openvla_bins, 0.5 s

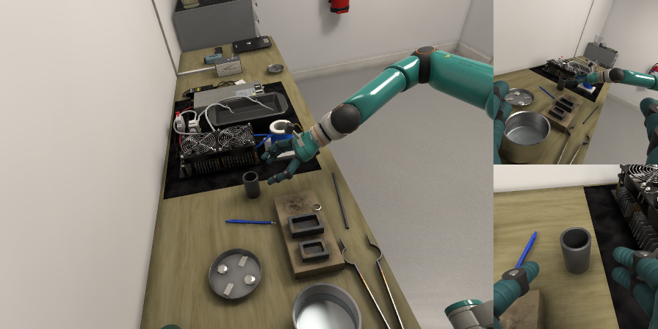R 66 10 835, -75 52 40, -6 -66 75, 74, tips 0 -46 145, 12 45 147, -12 45 147. L 244 178 311, -44 -49 75, 80 -60 7, 126, tips 0 75 145, 12 -74 147, -12 -74 147. Camera 663, -15 -74 -66

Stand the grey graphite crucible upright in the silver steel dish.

96 154 151 128 128 128 130 128 134 128 128 121 128 128 121 128 128 128 128 128 128 128 255 128 128 128 128 128 128 128 128 128
